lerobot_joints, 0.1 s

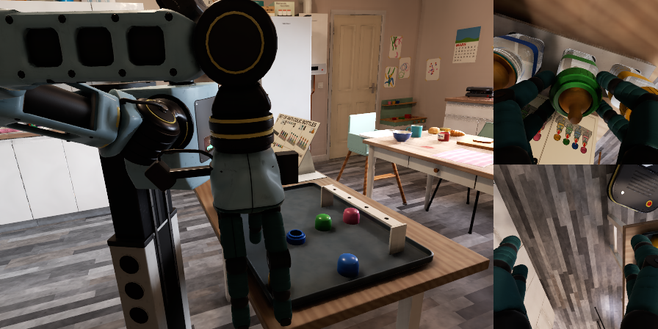R joints 46 124 -38 123 -64 88 80, 291 -448 294, 0 0 -100, -34 94 -1, 112, tips 19 -66 131, 19 66 131, -19 66 131, -19 -66 131. L joints 86 119 -105 52 -78 77 78, 47 777 117, 0 0 -100, -83 55 0, 42, tips 18 29 131, 19 -29 131, -19 -30 131, -19 29 131. Torso joints 733. Base. Camera 348 -717 492, -19 94 -29, 98 18 -5
{"right_j1.pos": 46.2, "right_j2.pos": 123.8, "right_j3.pos": -38.4, "right_j4.pos": 123.2, "right_j5.pos": -64.3, "right_j6.pos": 87.9, "right_j7.pos": 79.7, "right_grip.pos": 100, "right_thumb_x.pos": 18.6, "right_thumb_y.pos": -65.9, "right_thumb_z.pos": 131.1, "right_index_x.pos": 18.6, "right_index_y.pos": 65.9, "right_index_z.pos": 131.1, "right_middle_x.pos": -18.6, "right_middle_y.pos": 65.8, "right_middle_z.pos": 131.2, "right_ring_x.pos": -18.6, "right_ring_y.pos": -65.8, "right_ring_z.pos": 131.2, "left_j1.pos": 86.4, "left_j2.pos": 118.6, "left_j3.pos": -104.7, "left_j4.pos": 52.0, "left_j5.pos": -77.6, "left_j6.pos": 77.0, "left_j7.pos": 78.3, "left_grip.pos": 38, "left_thumb_x.pos": 18.4, "left_thumb_y.pos": 28.8, "left_thumb_z.pos": 130.6, "left_index_x.pos": 18.6, "left_index_y.pos": -29.4, "left_index_z.pos": 131.1, "left_middle_x.pos": -18.6, "left_middle_y.pos": -29.8, "left_middle_z.pos": 131.1, "left_ring_x.pos": -18.6, "left_ring_y.pos": 29.2, "left_ring_z.pos": 130.9, "t1.pos": 732.5, "forward.pos": 0.0, "left.pos": 0.0, "turn_left.pos": 0.0}

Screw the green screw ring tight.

{"right_j1.pos": 46.2, "right_j2.pos": 123.8, "right_j3.pos": -38.3, "right_j4.pos": 123.2, "right_j5.pos": -64.3, "right_j6.pos": 87.9, "right_j7.pos": 79.8, "right_grip.pos": 100, "right_thumb_x.pos": 18.6, "right_thumb_y.pos": -65.8, "right_thumb_z.pos": 131.2, "right_index_x.pos": 18.6, "right_index_y.pos": 65.7, "right_index_z.pos": 131.2, "right_middle_x.pos": -18.6, "right_middle_y.pos": 65.7, "right_middle_z.pos": 131.2, "right_ring_x.pos": -18.6, "right_ring_y.pos": -65.7, "right_ring_z.pos": 131.2, "left_j1.pos": 86.3, "left_j2.pos": 118.5, "left_j3.pos": -104.8, "left_j4.pos": 51.9, "left_j5.pos": -77.4, "left_j6.pos": 77.0, "left_j7.pos": 79.4, "left_grip.pos": 22, "left_thumb_x.pos": 18.4, "left_thumb_y.pos": 26.6, "left_thumb_z.pos": 130.6, "left_index_x.pos": 18.6, "left_index_y.pos": -25.2, "left_index_z.pos": 130.2, "left_middle_x.pos": -18.6, "left_middle_y.pos": -25.7, "left_middle_z.pos": 130.2, "left_ring_x.pos": -18.6, "left_ring_y.pos": 26.0, "left_ring_z.pos": 130.0, "t1.pos": 732.5, "forward.pos": -0.3, "left.pos": 0.1, "turn_left.pos": 0.0}
